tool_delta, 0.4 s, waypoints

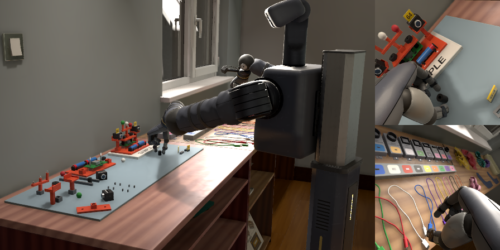R 243 340 2162, 8 100 4, -27 -1 96, 13, tips 15 27 124, 15 66 126, 7 44 74, -10 40 66, -22 39 60. L -113 520 1902, 0 100 0, 78 0 -62, 15, tips 15 -26 124, 15 -69 126, 7 -43 74, -10 -40 66, -22 -39 59. Base. Camera 551, 0 21 98, 100 -2 0

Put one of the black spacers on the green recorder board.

R500500500500500500499t500500500i500500500m500500500r500500500l500500500 L500500500500500500490t499493500i500508500m500500500r500500500l500500500 B500500500
